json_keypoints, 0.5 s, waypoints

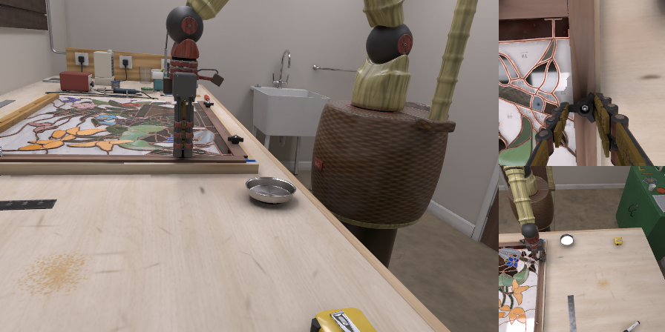R 637 114 965, 0 0 -100, 0 100 0, 39. Camera 701 966 1209, -26 -91 -32, -97 24 9
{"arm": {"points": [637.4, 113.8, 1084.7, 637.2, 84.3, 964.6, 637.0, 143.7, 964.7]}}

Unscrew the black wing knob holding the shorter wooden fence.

{"arm": {"points": [642.3, 115.8, 1084.9, 664.9, 105.0, 964.9, 619.0, 126.2, 965.0]}}
